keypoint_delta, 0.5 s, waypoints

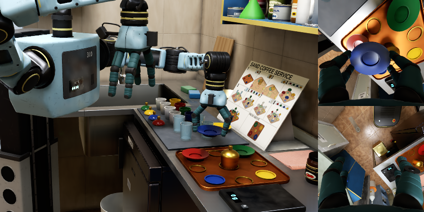R -52 191 860, 0 100 0, 37 0 93, 112, tips 19 -66 131, 19 66 131, -19 66 131, -19 -66 131. L 183 410 1219, -3 100 -6, 93 1 -36, 78, tips 19 45 131, 19 -49 131, -19 -47 131, -19 46 131. Base. Camera 526, 1 27 96, 100 -3 0

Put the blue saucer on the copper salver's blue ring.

R499500499501501500501500500t500500500i500500500m500500500r500500500 L499542371482499496517501501t500492500i500515500m500513500r500485500 B500500500
